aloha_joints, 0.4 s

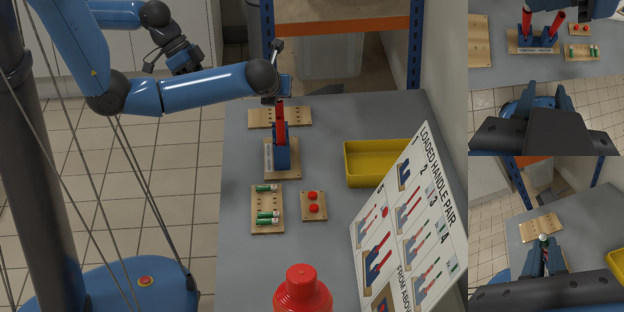R joints -14 8 85 50 -71 108, 510 54 177, 17 78 -60, 98 -21 -1, 13. L joints -32 -29 127 0 -63 19, 340 56 179, 49 -31 -82, -27 -94 19, 36. Torso joints 785. Base. Camera 509 -1600 1075, -6 84 -54, 100 2 -8
[-0.551, -0.505, 2.218, 0.004, -1.100, 0.329, 0.38, -0.238, 0.134, 1.480, 0.866, -1.245, 1.893, 0.14, 0.785, 0.000, 0.000, 0.000]

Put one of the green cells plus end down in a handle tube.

[-0.550, -0.505, 2.218, 0.006, -1.099, 0.328, 0.38, -0.239, 0.138, 1.431, 0.878, -1.214, 1.857, 0.00, 0.785, 0.000, 0.000, 0.000]
